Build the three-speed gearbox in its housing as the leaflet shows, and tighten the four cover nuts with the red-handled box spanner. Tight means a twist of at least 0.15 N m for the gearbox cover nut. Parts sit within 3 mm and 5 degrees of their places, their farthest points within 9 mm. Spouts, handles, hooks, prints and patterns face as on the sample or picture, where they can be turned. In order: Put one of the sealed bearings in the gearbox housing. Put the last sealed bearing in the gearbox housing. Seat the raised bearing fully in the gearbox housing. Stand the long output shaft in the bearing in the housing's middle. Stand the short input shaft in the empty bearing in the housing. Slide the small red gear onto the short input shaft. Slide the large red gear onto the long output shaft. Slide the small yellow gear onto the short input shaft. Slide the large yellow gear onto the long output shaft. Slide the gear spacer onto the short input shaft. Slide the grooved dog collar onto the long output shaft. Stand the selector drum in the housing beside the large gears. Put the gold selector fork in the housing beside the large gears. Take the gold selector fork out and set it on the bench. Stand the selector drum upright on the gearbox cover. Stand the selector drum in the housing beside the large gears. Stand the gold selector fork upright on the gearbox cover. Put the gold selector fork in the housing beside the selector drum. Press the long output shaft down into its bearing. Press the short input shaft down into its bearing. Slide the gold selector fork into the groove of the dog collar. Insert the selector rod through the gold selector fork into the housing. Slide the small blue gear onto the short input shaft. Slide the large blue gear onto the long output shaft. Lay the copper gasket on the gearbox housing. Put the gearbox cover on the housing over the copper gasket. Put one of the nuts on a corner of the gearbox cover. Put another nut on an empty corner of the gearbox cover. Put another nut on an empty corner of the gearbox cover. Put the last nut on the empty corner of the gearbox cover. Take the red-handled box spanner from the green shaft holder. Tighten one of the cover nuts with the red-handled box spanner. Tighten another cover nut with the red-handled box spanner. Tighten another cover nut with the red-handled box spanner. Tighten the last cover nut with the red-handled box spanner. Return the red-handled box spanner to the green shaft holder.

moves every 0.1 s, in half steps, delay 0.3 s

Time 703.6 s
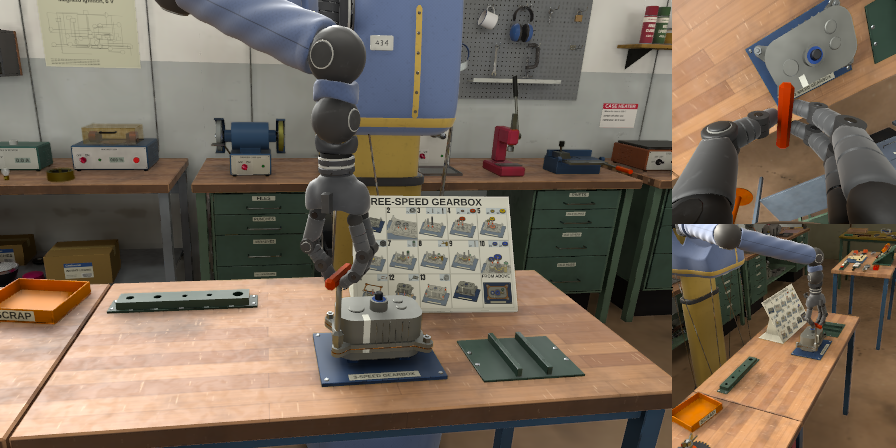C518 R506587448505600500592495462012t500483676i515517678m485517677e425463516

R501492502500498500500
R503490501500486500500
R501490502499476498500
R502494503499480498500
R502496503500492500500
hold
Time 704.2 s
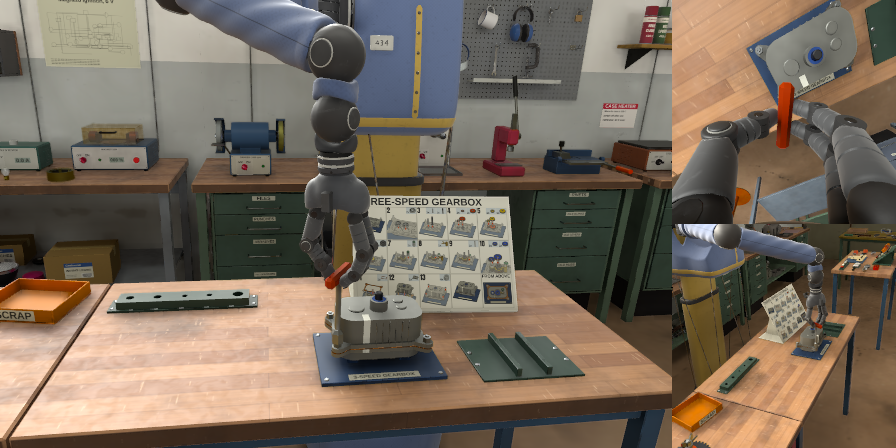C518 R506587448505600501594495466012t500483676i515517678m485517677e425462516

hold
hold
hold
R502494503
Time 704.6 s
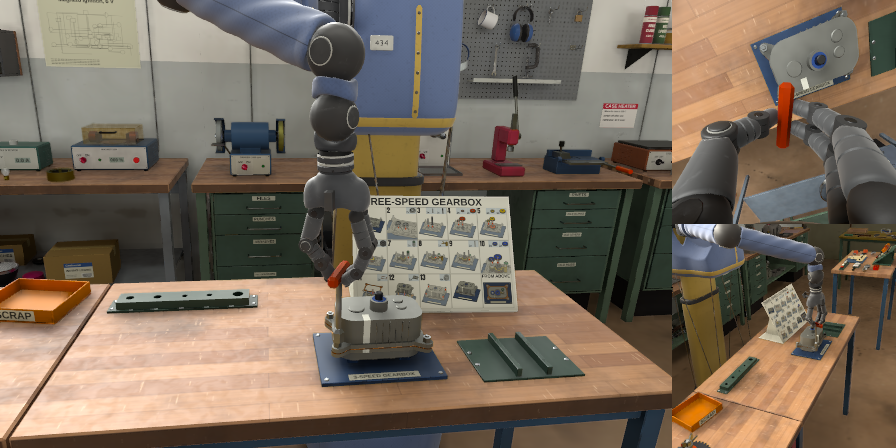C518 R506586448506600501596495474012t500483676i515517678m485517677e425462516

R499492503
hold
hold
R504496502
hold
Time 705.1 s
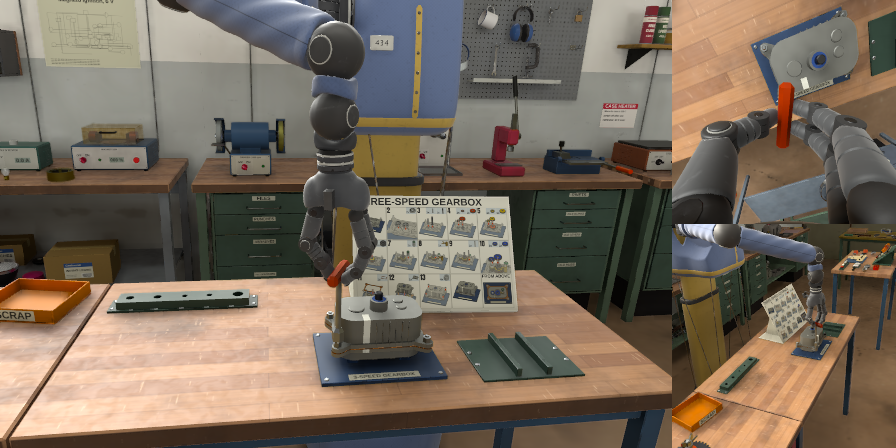C518 R505586448506600501596495474012t500483676i515517678m485517677e425461516

R502498503
R502502503
R502506503
R502508503
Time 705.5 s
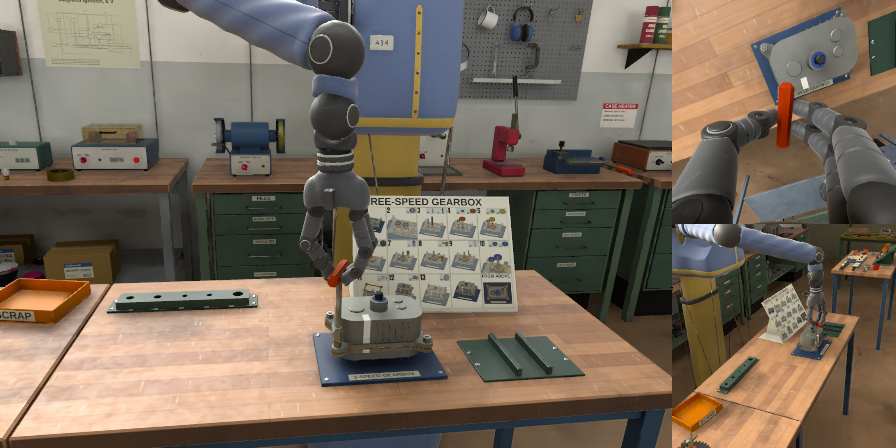C518 R506586448506600501596495474012t500483676i515517678m485517677e425461516

R502508503i500480491
R504508502
R503506501
R502506503
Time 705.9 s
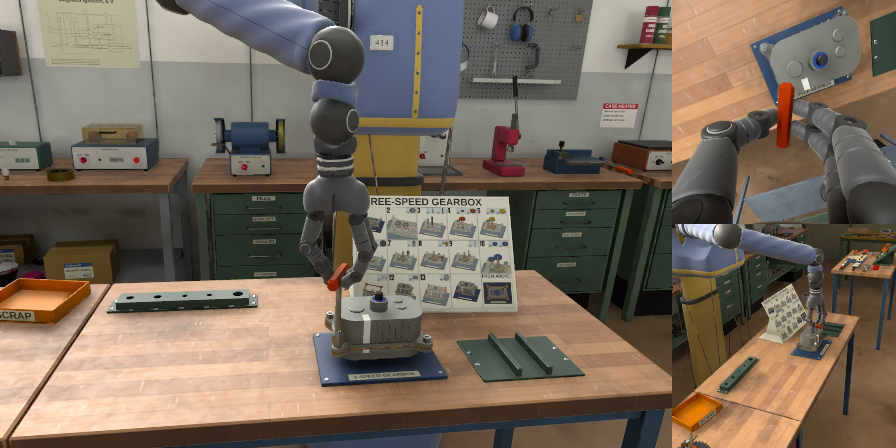C518 R506588448506600501596495474012t500483676i515517678m485517677e425463516

R502506503
R501496502
hold
hold
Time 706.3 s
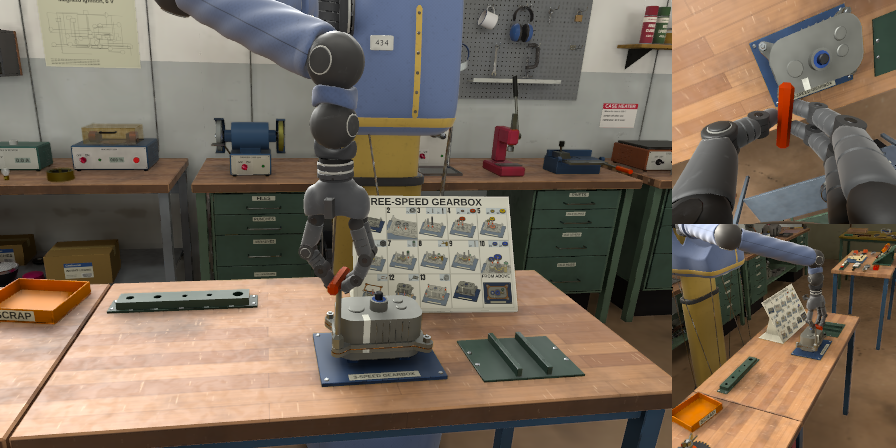C518 R506589448506600501596495474012t500483676i515517678m485517677e425464516

hold
R503496505
hold
hold
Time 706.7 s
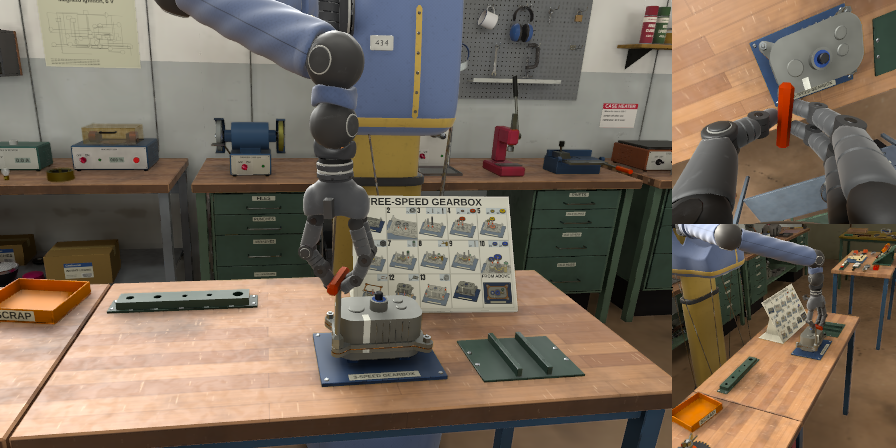C518 R506589448506600501596495474012t500483676i515517678m485517677e425464516

R504494502501510502500
R504490502501516502500
R504490502501512502500
hold
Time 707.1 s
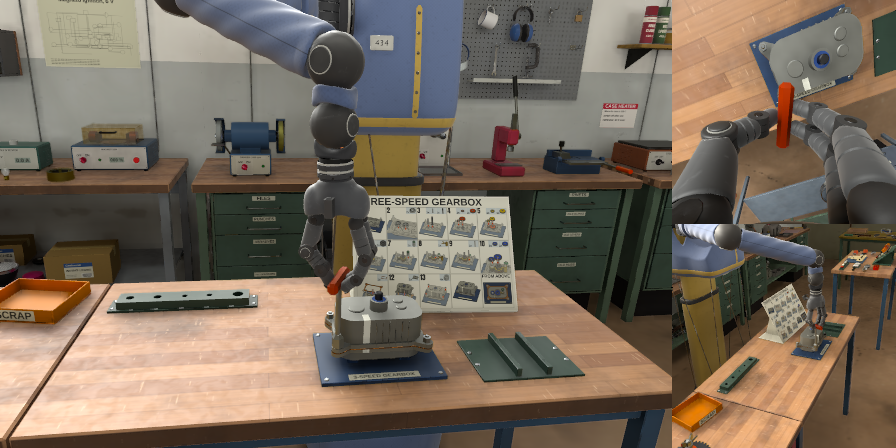C518 R506589448505600501596495473012t500483676i515517678m485517677e425464516

hold
hold
R504498502500508500500
R504498502499516498500
R502496503499512498500
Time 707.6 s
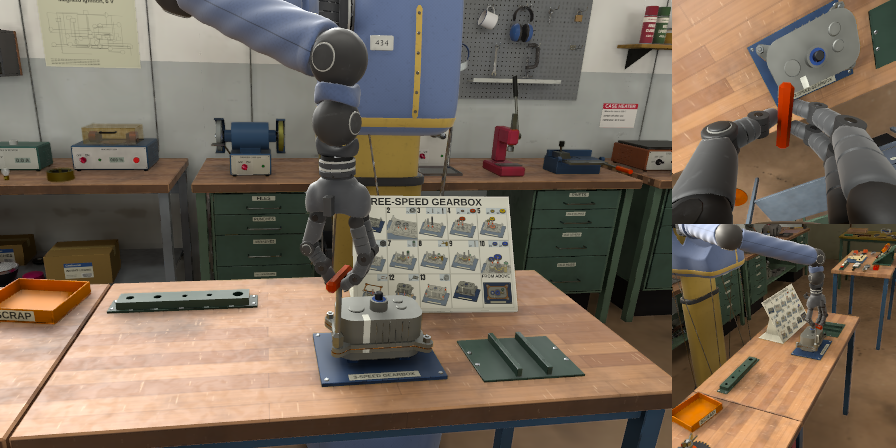C518 R506588448505600501594496466012t500483676i515517678m485517677e426464516

hold
hold
R503496501501506502500
R503496501501508502500
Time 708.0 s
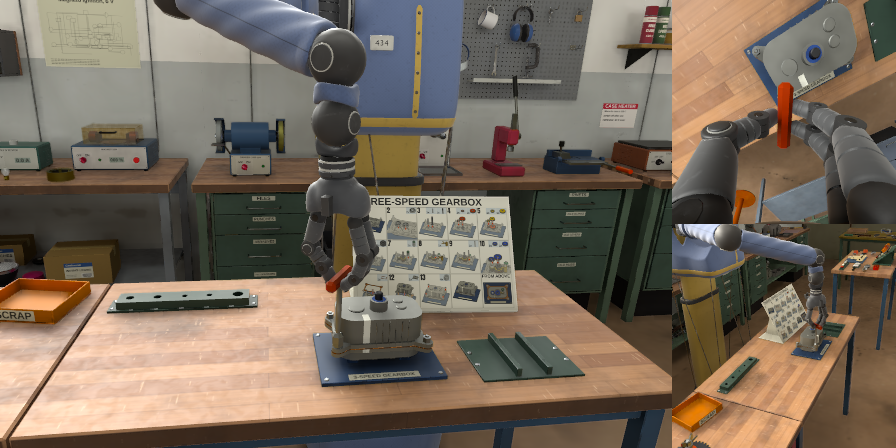C518 R506588448505600501591496459012t500483676i515517678m485518678e425465516

R504496502500506500500
hold
hold
hold
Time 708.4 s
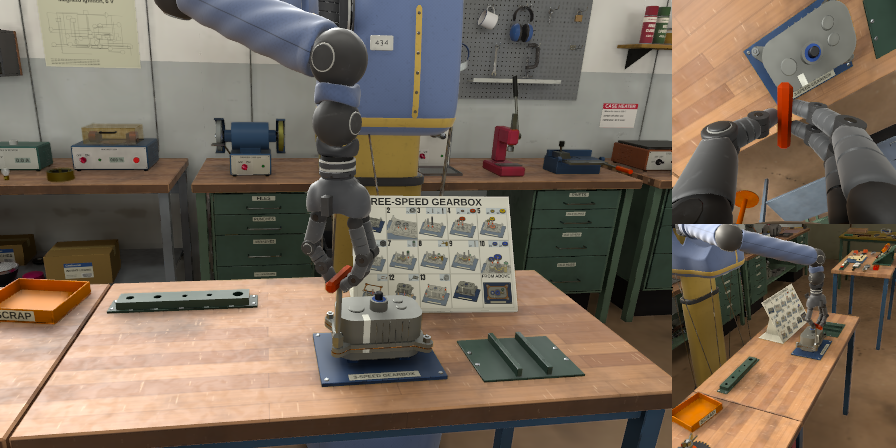C518 R506588448505600501590496457012t500483676i515517678m485518678e426465516

R502496503500488500500
R502496503500474500500
R502488503500480500500
R504478502
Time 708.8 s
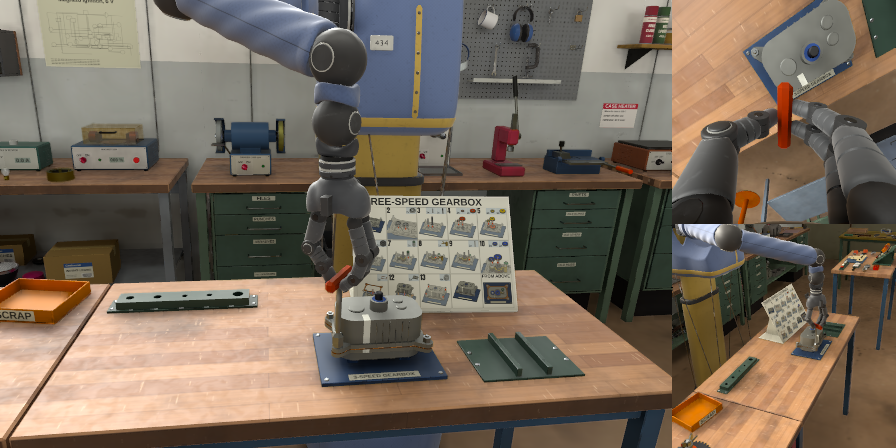C518 R506588448505600501590496456012t500483676i515517678m485518678e425465516

R502470503
R499466503500498500500
R493456507500492500500
R483450514500480500500e493446507
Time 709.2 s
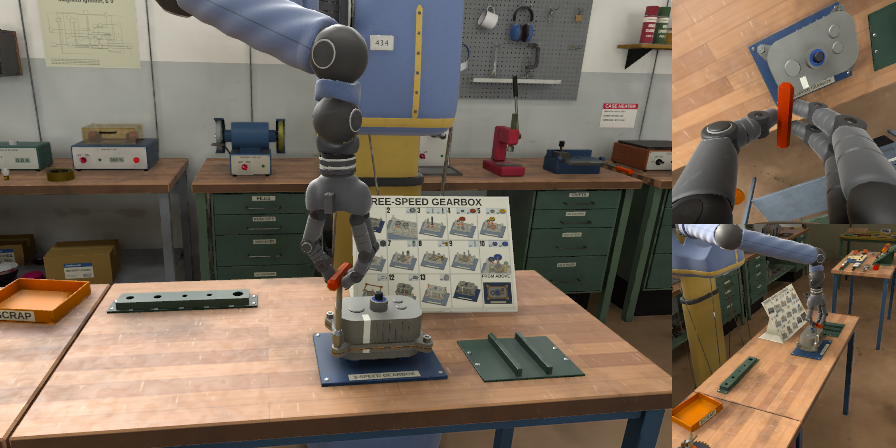C518 R506587448505600502595496468012t500483676i515517678m485517677e426463516

R457470533503452501500e483432514
R436492548506426501500e468452521
R429508556506414501500e465474523
R433512555506410501500e470486520
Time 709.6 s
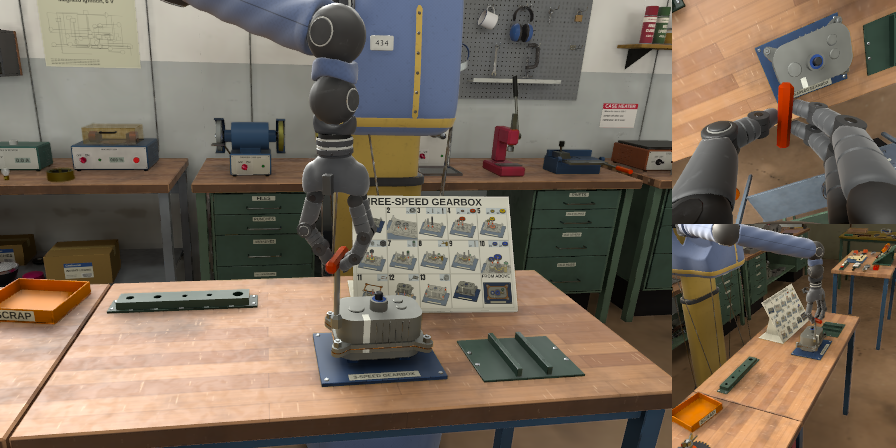C518 R504579449505600502597496475012t500483676i515517678m485517677e423456517

R444510553507410503500e475492516
R450508551505412504500e480490513
R455508553505410504500e484482513
R455506553503408505500e485476514
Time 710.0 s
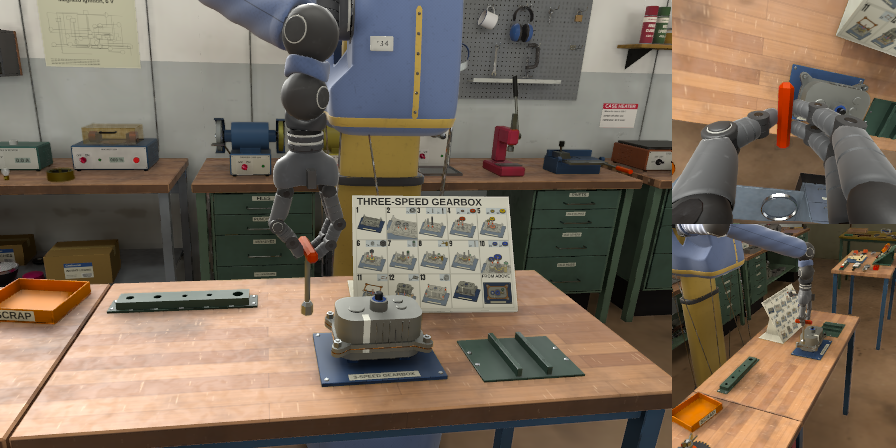C518 R489579460501600507594496535012t500483676i515517678m485517677e415448523

R455508555502408506500e484478515
R457504554502410506500
R458504556502408506500e467494523
R460508559502408506500e448524534
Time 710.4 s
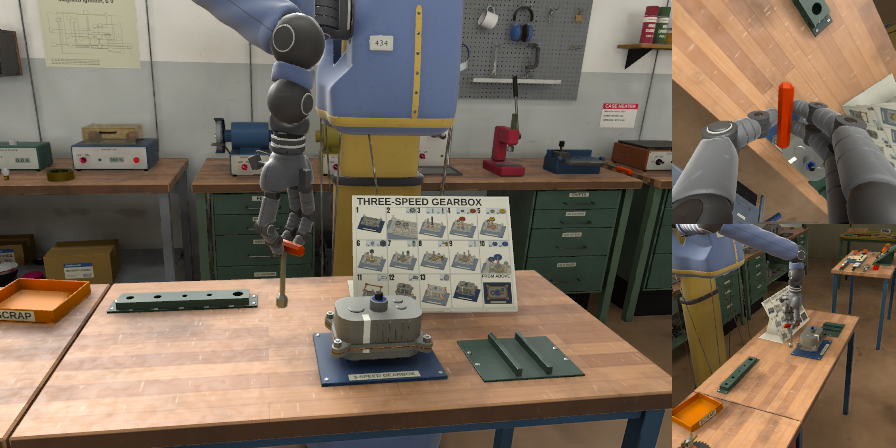C518 R478582471494599508550496586012t500483676i515517678m485517677e410443527

R459506562502406506500e438526540
R459506562499408506500e432526549
R462504563499408506500e425530561
R461508568499408506500e420530571
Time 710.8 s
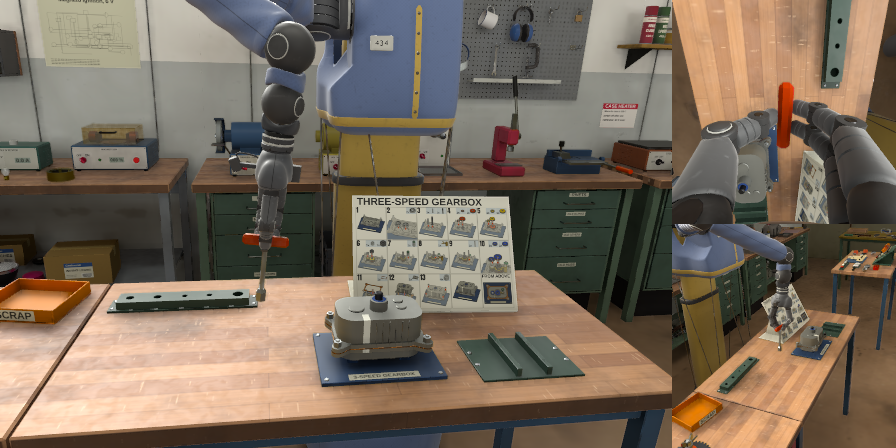C518 R468584483486599501485497599012t500483676i515517678m485517677e402442533

R462504567498412504500e420516578
R465504568497418502500e421514587
R467510571497422502500e418524598
R465512575497424502500e412530611
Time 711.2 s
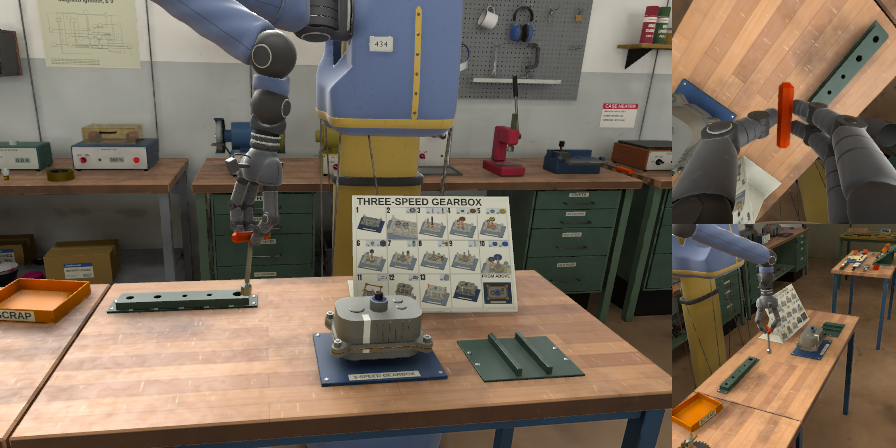C518 R459586496486598490425496566012t500483676i515517678m485517677e387447545

R467510574497432499500
R473526570499452498500e431554607
R481540560500472500500e449572587
R490534533498488501500e470554553
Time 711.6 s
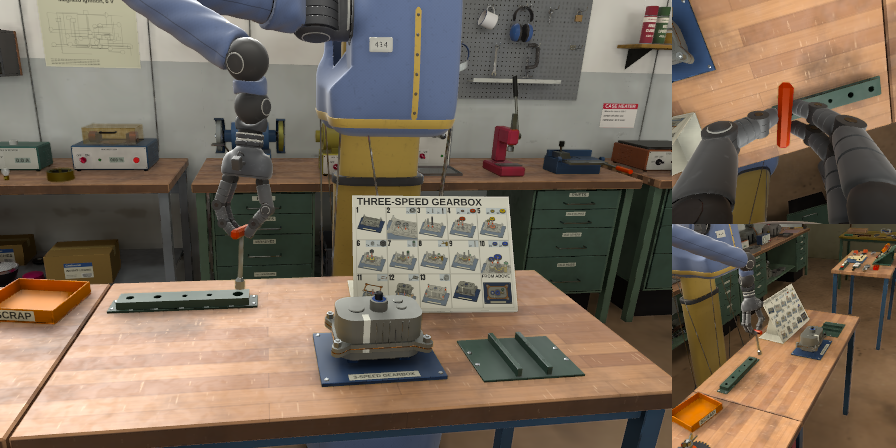C518 R451588510494598480401496512012t500483676i515517678m485517677e370451565

R498520511e486532526
R503504501500500500500
R504502502
hold
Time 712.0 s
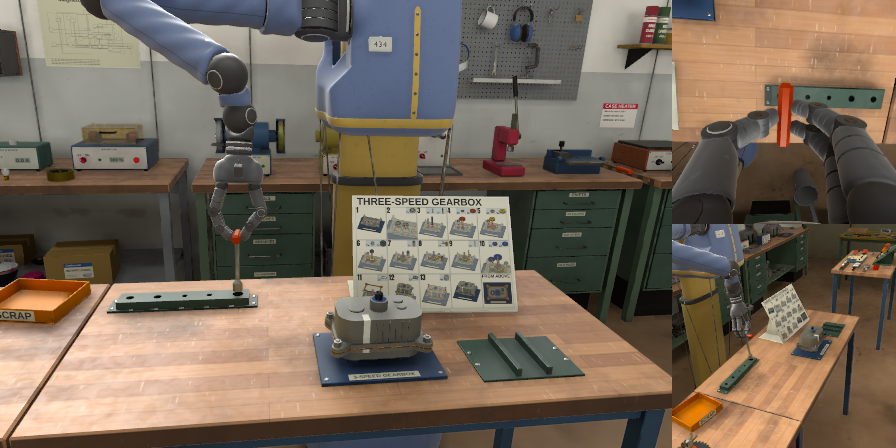C518 R446595522499598478401496487012t500483676i515517678m485517677e359463581

hold
hold
hold
hold
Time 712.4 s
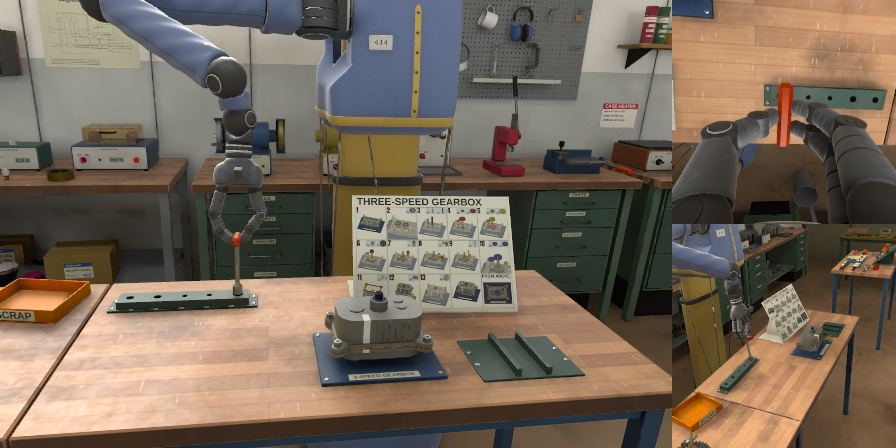C518 R446596522499598479401496487012t500483676i515517678m485517677e359463582

hold
hold
R504496502
hold
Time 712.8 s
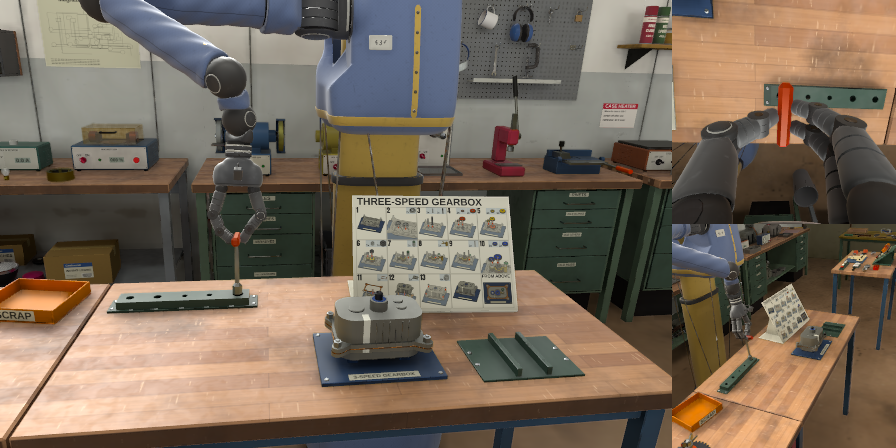C518 R446596522499598479401496488012t500483676i515517678m485517677e359463582

hold
hold
R501498502498500504500
R503500501498500511500e511508476
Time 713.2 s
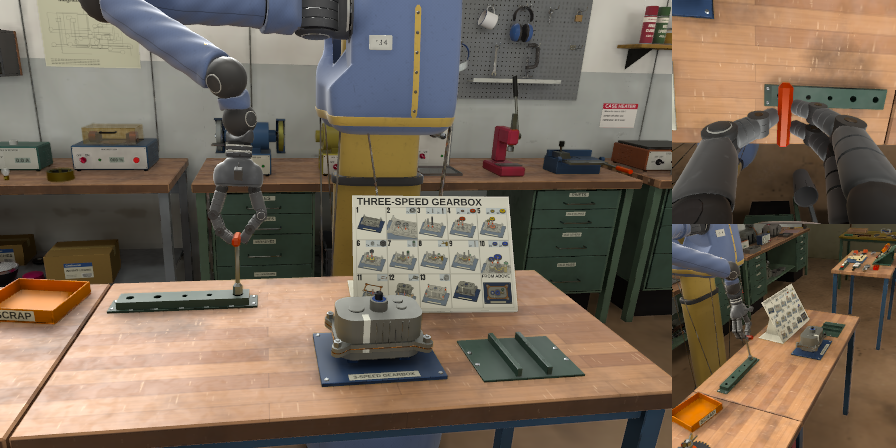C518 R446596522499598479401496488012t500483676i515517678m485517677e359463582

R503502501499500513500
R502506503e507516488
R501496502500500500500e494502513
hold
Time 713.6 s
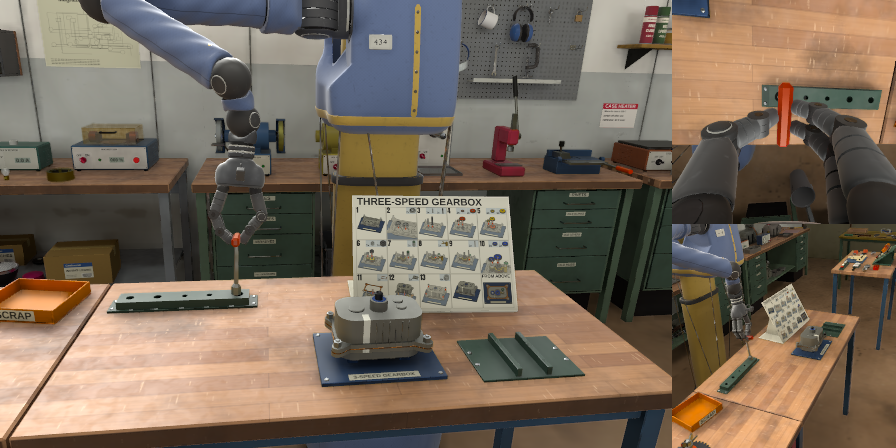C518 R446597521495597477401492487012t500483676i515517678m485517678e361464579

hold
hold
hold
hold
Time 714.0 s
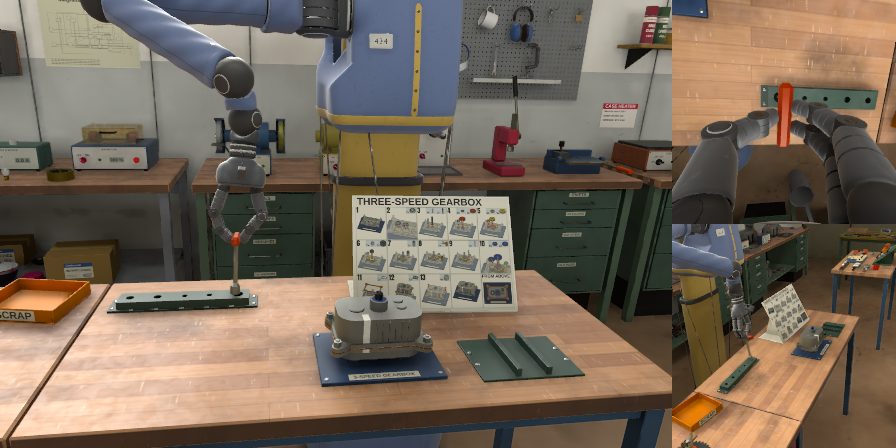C518 R446597521494597477401491488012t500483676i515517677m485518678e361464578

R501498502499500503500
R501494502
R502490503e495510510
R500494504501502502500e495514510
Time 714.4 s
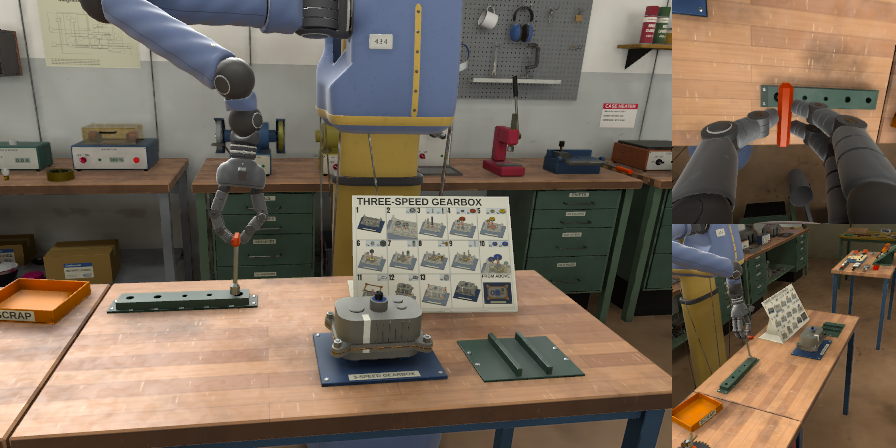C518 R446597521494597477401491488012t500483676i515517677m485517678e361464577

R500500507e497516507
R500504504499500503500e499510503
R500510507499500503500e497514507
R503496501t500526487i500481492m500481492e496498505
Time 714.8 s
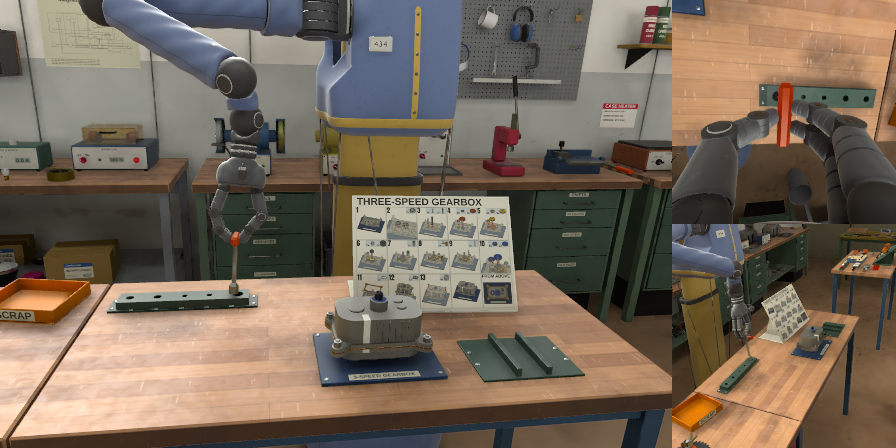C518 R446596521492597478401490488012t500483676i515517677m485517678e361466577

Re499492503
hold
hold
hold
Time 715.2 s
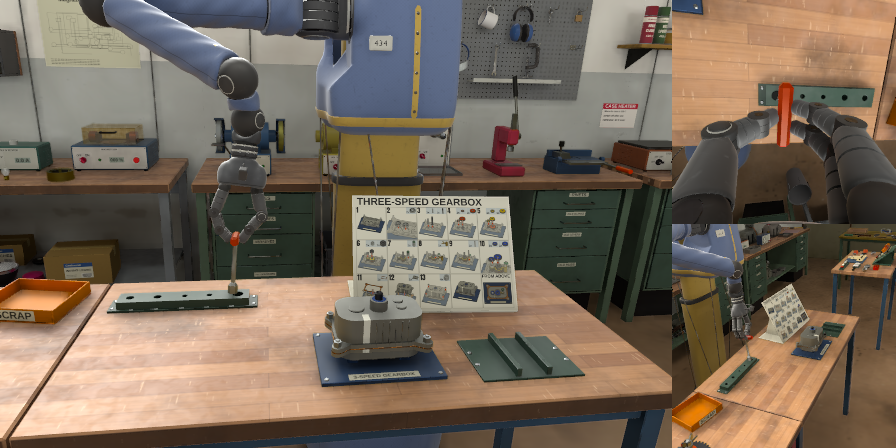C518 R446596522491597477401488488012t500483676i515517677m485518677e362466577

hold
R501490502
R503486501
R503486501
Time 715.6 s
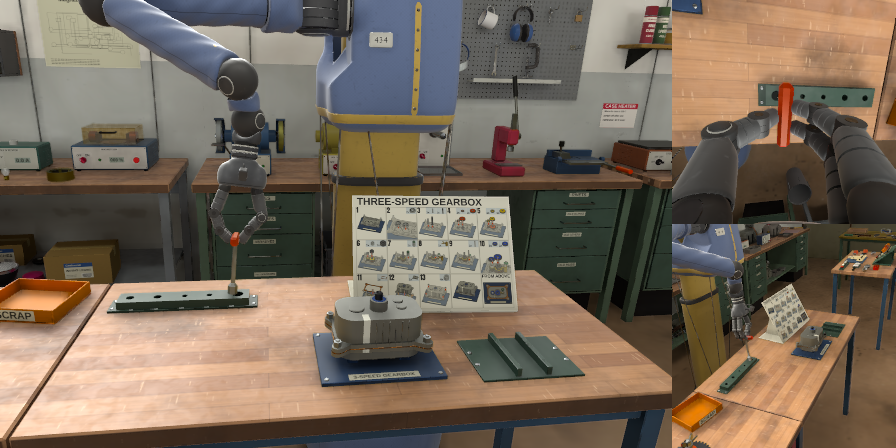C518 R446597522491597478401488488012t500483676i515517677m485518677e362466576

R504494500
R502502496499500498500
R501504494501500497500
R502504499
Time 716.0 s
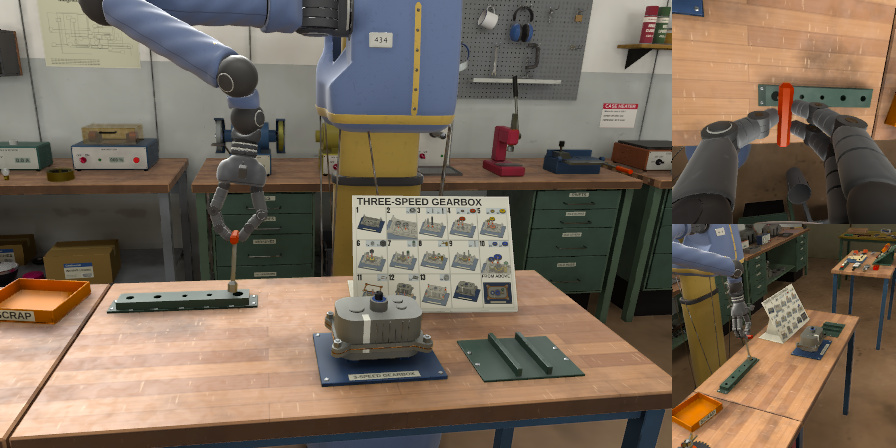C518 R446595521491597478401488488012t500483676i515517677m485518678e362465577

R504506502
R502506506
R501496502
hold
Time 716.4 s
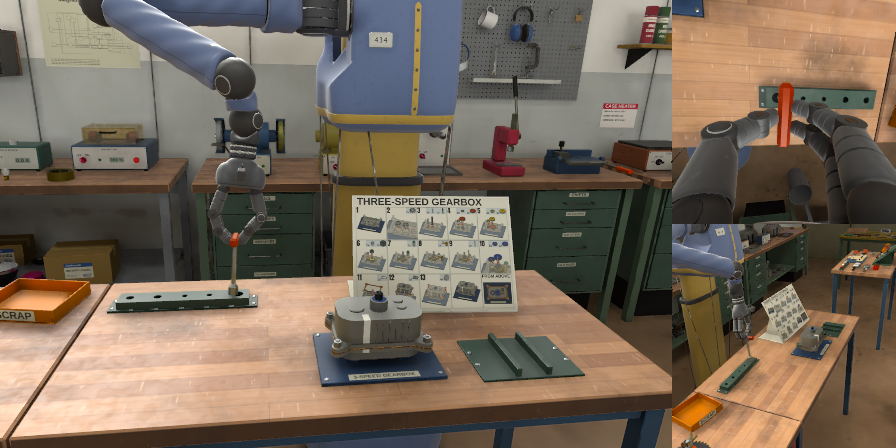C518 R446597520493597478401490488012t500483676i515517677m485518677e362466577

hold
hold
hold
hold
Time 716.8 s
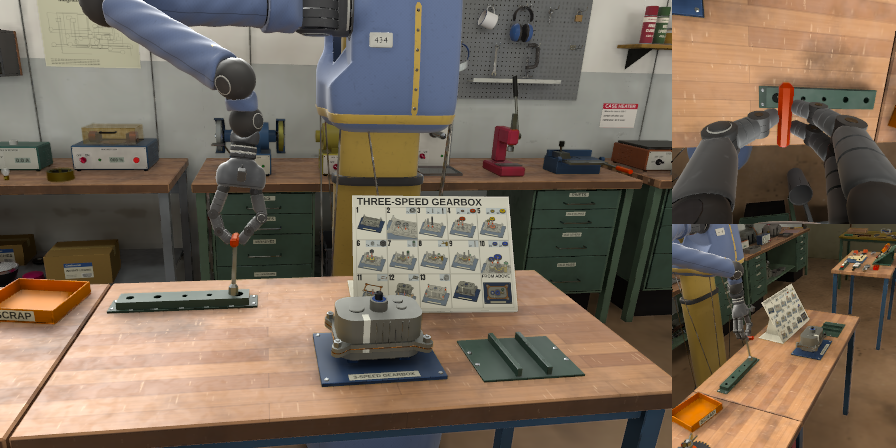C518 R446597520493597478401490488012t500483676i515517677m485518677e362466577

R502494503
R502486503
R501486502
R500494504
R499502506
R499506506
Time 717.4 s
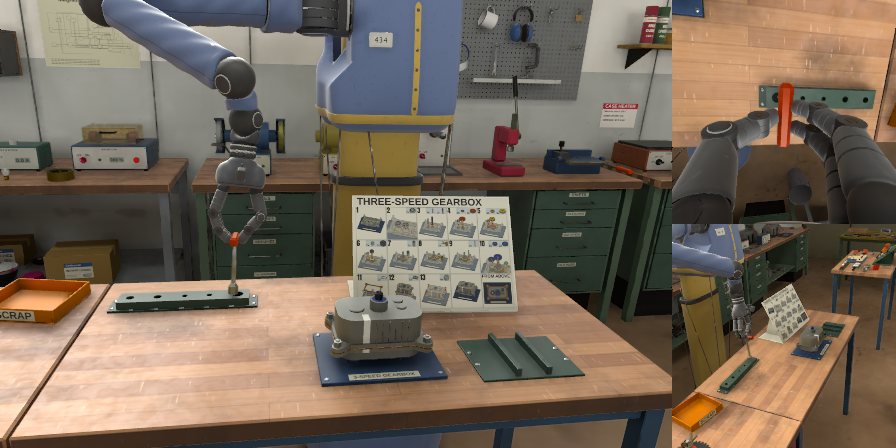C518 R446596520493597478401490488012t500483676i515517677m485518678e361466577

R500506504
R502508506
R502496503
hold
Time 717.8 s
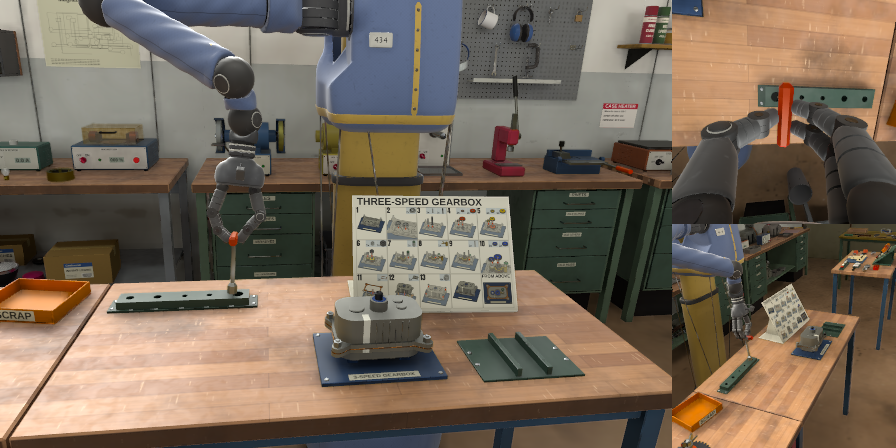C518 R445596521493597478401490488012t500483676i515517677m485518678e361466578

hold
hold
hold
hold
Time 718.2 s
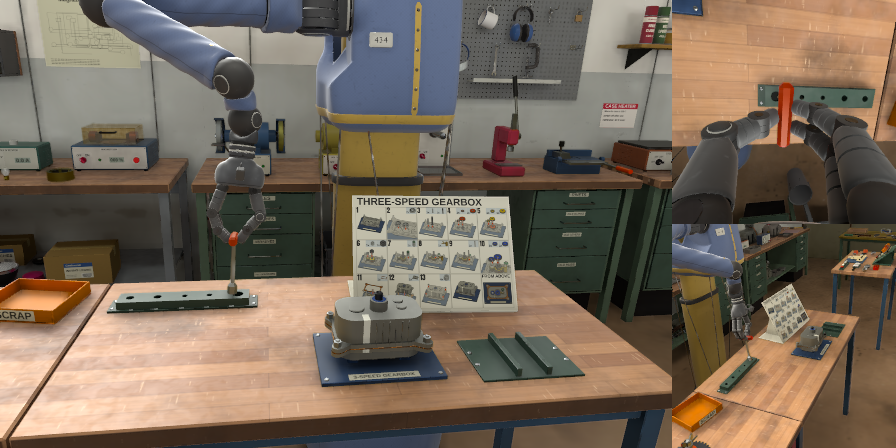C518 R445596521493597478401490488012t500483676i515518677m485518678e361466578

R504496502
R503488501
R503484501t500525488m500480492
R507490503
R509500503
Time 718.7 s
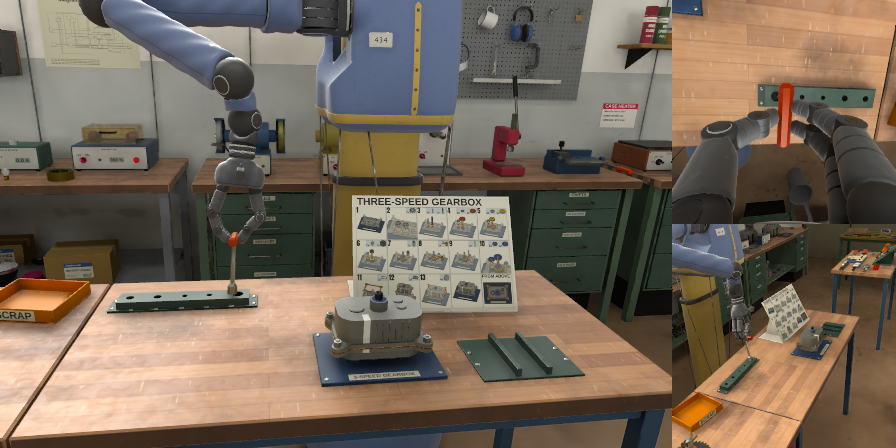C518 R445596521493597478401490488012t500483676i515518677m485518678e361466578

R511504502
R509504503
R508506505
R504508507
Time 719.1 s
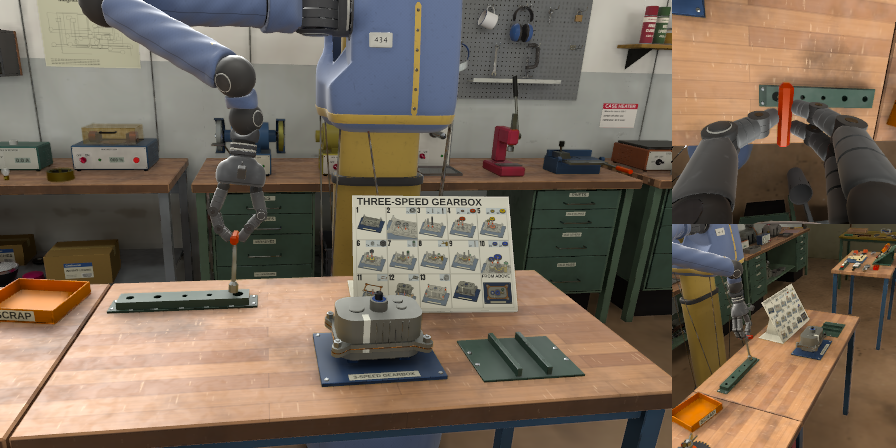C518 R446596521493597478401490488012t500483676i515518677m485518678e361466578

R502496503
hold
hold
hold
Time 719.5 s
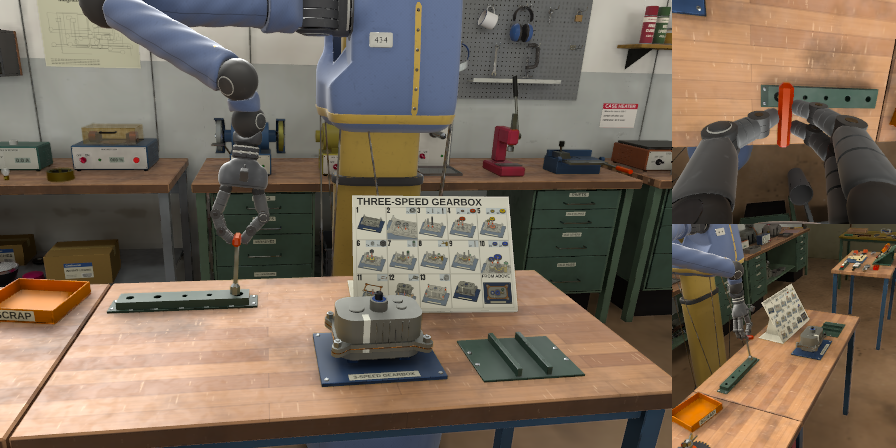C518 R447597521492597478401490488012t500483676i515517677m485518678e362467576

hold
hold
hold
R502492503
R501486502
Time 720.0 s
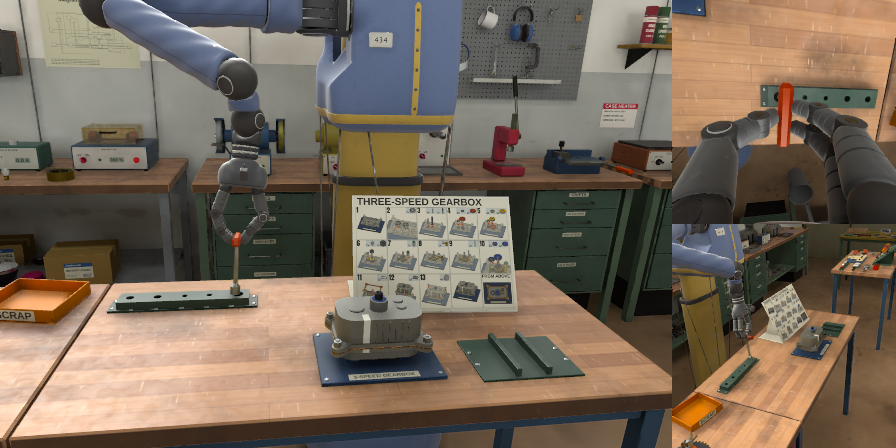C518 R447597521493597478401490488012t500483676i515518677m485518678e362467577

R501486502
R498494504
R494502506
R492504505
R494504506
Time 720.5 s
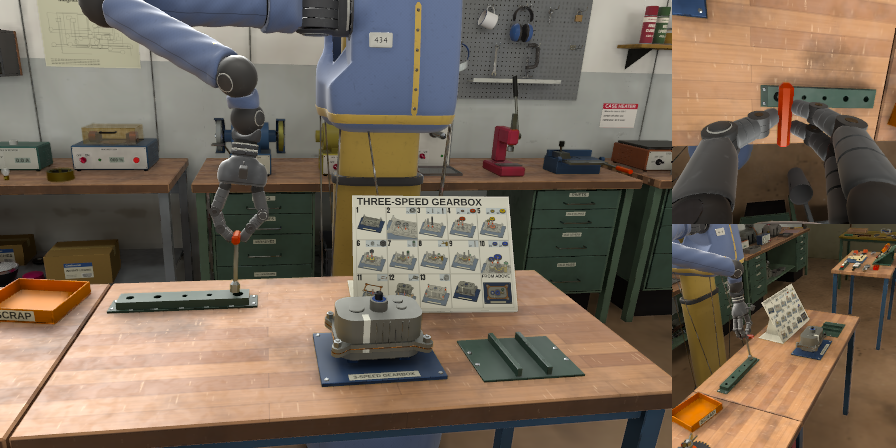C518 R447595521493597478401490488012t500483676i515518677m485518678e362466577

R499506506
R502506506
R503496501
hold
